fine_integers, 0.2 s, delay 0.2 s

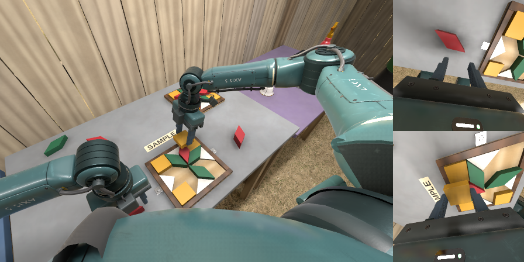R 469 -169 84, -4 20 -98, -98 -20 0, 53. L 303 42 95, 1 0 -100, 23 -97 0, 47. Base. Head -26 48. Camera 100 -35 544, 60 -30 -74, -44 -90 0
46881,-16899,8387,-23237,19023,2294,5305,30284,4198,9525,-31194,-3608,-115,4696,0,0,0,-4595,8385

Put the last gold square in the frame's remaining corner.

37074,-21608,8130,-23577,18728,2363,4309,30271,4171,9515,-31188,-3607,-124,4696,-1,6,2,-4590,8384
